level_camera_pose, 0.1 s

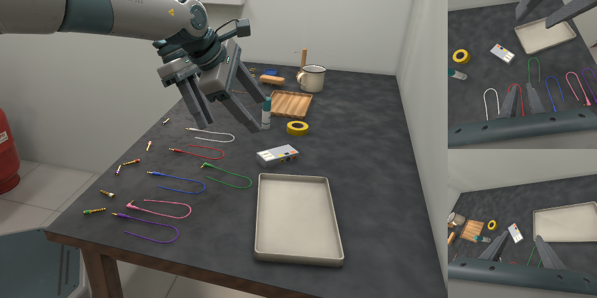R 71 348 754, 55 79 27, -19 43 -88, 74. L -46 421 857, 41 88 -23, -37 -8 -93, 24. Camera 532, 0 50 86, 100 0 0
R518587439555579527481543412074 L489605464541588477463492407024

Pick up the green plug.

R528591444562572530512528405074 L490612457545585473456496410024
